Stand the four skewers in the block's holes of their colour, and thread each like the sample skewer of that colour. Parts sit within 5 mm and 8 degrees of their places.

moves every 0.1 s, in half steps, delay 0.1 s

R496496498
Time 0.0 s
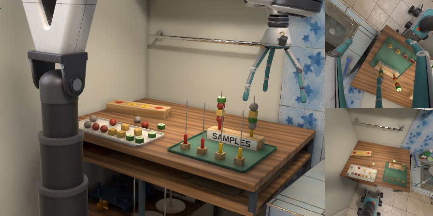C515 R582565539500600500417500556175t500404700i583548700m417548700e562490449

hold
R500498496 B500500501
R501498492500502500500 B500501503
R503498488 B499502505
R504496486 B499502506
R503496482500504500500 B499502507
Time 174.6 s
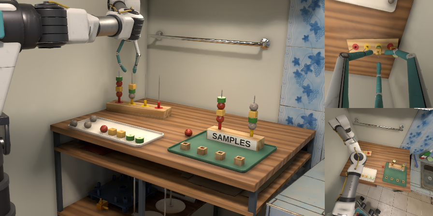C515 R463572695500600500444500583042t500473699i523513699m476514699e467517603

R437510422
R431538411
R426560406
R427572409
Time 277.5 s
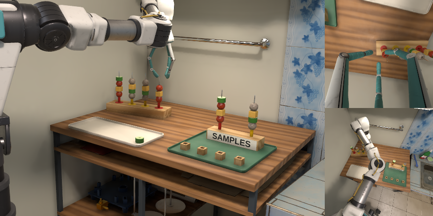C515 R502576673501600500443500582043t500472699i524514700m476513699e494514580

R510506420499504502500
R511518396501508503500
R506530377501514503500e530396408
R499540363501520503500
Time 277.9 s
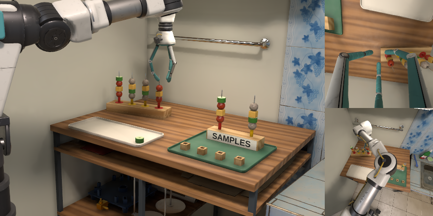C515 R503579658501600501446500584043t500472699i524514700m476513699e500489565

R488544363498522504500
R478546365498524504500
R467548371499524502500
R458548372499526502500
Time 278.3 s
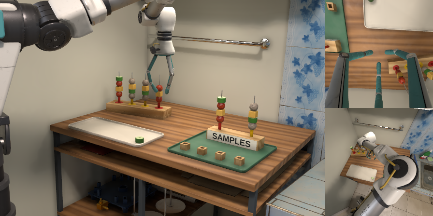C515 R500587635501600501458499591043t500472699i524514700m476513699e501476549

R452548376499526502500
R446550380497526501500
R443552383497524501500
R440552384500522500500
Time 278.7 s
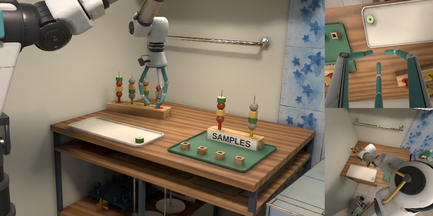C515 R491596615501600500472500596043t500472699i524514700m476513699e499467541

R441552387500518500500
R446552391500514500500
R457546406499510502500
R468534430
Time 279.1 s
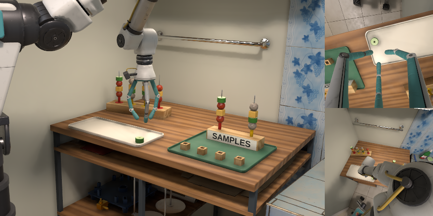C515 R483604598501600500481500598043t500472699i524514700m476513699e496461539

R484520456
R491510475
hold
hold
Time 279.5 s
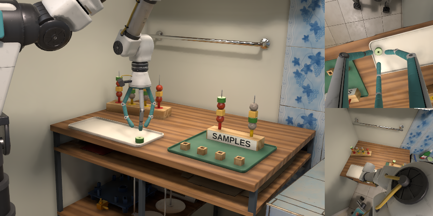C515 R480608591500600500482500598043t500472699i524514700m476513699e496460538

hold
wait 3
R499500502
hold
hold
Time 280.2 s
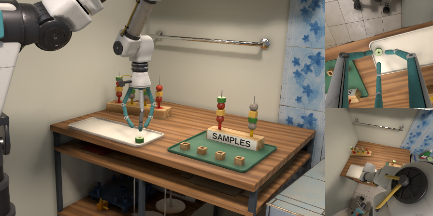C515 R480608591500600500482500598043t500472699i524514700m476513699e496460539

R498498499
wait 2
R501512498500506500500
R501528498500512500500
R502544496500514500500
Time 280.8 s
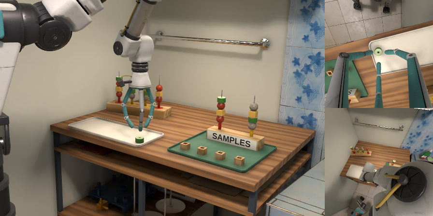C515 R479609591500600500483500599043t500472699i524514700m476513699e496461539

R501552498500514500500
R501550498
R499542497
R498526499
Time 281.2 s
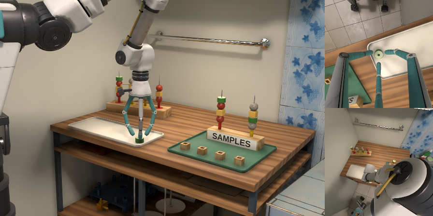C515 R480618591500600500491500600043t500472699i524514700m476513699e499468545

R499510497
hold
Rt500502500i498499500m502499500
Rt500504500i496497500m504498500
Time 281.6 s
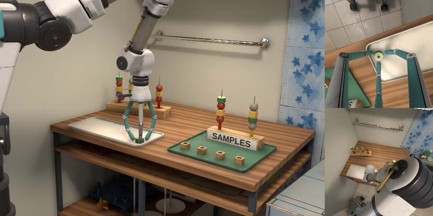C515 R480620591500600500491500600042t500473699i524514700m476513699e499469546

Rt500504500m504498500
Rt500504500i496498500m504498500
Rt500504500i496498500m504498500
Rt500502499i496498499m504498499
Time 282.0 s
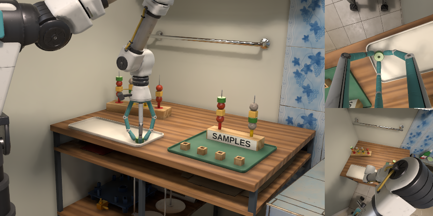C515 R480620591500600500491500600032t500478699i520511699m481511699e499469546

Rt500507498i491495497m509495497
Rt500510497i486492495m513492495
Rm513493496
hold
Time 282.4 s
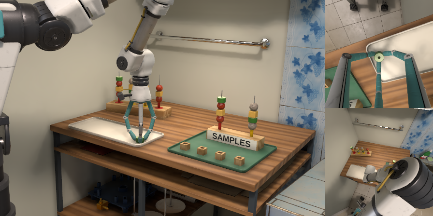C515 R480620591500600500491500600026t500480698i517510699m483509699e499469546

Rt500509498
hold
hold
R499478502
R501456509
